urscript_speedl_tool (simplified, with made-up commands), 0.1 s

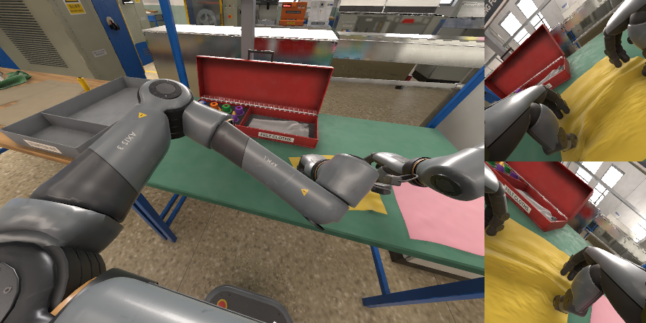R 386 396 315, 0 99 15, 10 -15 98, 40, tips 17 19 123, 26 75 125, 6 75 125, -13 40 67. L 208 397 305, 2 99 14, -6 14 -99, 40, tips 17 -19 123, 26 -75 124, 6 -75 124, -13 -41 67. Base. Head 14 46. Camera 417, 0 72 70, 100 0 0

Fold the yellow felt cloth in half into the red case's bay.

right: speedl(in_tool([0.002, 0.020, 0.003, 0.00, 0.00, 0.00]), a=5)
right: rq_move(140)
right: set_thumb([0.005, 0.009, 0.001])
right: set_index([0.000, 0.000, 0.000])
right: set_middle([0.000, 0.000, 0.000])
right: set_ring([0.000, 0.000, 0.000])
left: speedl(in_tool([0.000, -0.012, -0.008, 0.00, 0.00, 0.00]), a=5)
left: rq_move(148)
left: set_thumb([0.000, 0.000, 0.000])
left: set_index([0.000, 0.000, 0.000])
left: set_middle([0.000, 0.000, 0.000])
left: set_ring([0.000, 0.000, 0.000])
set_base([0.000, 0.000, 0.00])
set_head([0.00, 0.00])
